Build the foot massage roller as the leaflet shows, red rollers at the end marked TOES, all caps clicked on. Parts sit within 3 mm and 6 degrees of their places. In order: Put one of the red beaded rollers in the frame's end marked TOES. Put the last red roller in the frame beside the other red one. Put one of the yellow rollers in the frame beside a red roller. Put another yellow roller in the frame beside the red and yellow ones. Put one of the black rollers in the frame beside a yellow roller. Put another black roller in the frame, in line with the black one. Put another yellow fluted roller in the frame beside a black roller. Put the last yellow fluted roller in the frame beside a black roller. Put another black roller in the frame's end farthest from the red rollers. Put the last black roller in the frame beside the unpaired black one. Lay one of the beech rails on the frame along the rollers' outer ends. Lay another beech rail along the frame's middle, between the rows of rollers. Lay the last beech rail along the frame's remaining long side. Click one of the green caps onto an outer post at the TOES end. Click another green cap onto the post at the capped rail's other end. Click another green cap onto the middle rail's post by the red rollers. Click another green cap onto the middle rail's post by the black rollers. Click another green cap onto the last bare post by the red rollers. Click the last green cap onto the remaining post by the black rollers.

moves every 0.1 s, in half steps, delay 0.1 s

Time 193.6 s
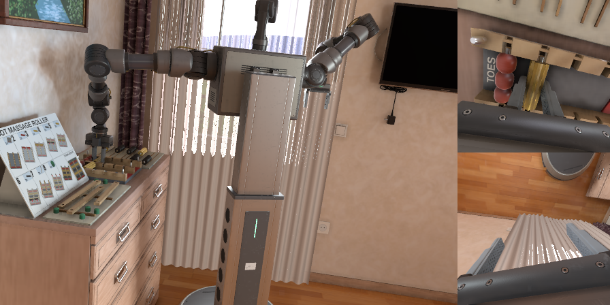C514 R623572810500600500403500474110e657468770 L370650720500600500599500490027e377534679

hold
hold
L500490500
L500474500
L507456507
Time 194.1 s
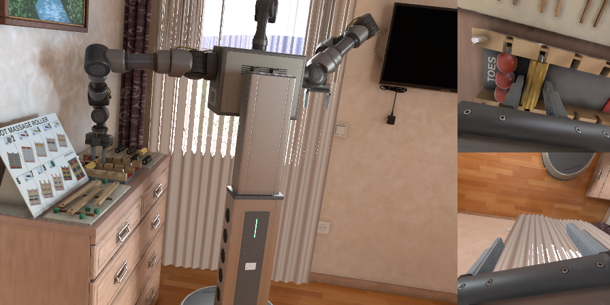C514 R623572811500600500403500474110e657468770 L370649720500600500599500490035e377534679

L517442517
L533448537499500499511
L550468560
L563490576
L570502583
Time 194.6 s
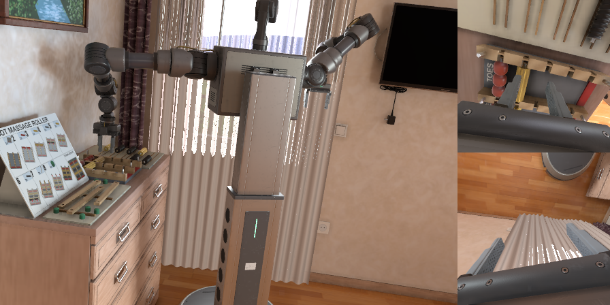C514 R624572810500600500403500474110e657468770 L378638729500600500599500490046e377532678

L570508580500498500500e489508592
L571506579
L565504576
L567506572
L556504563
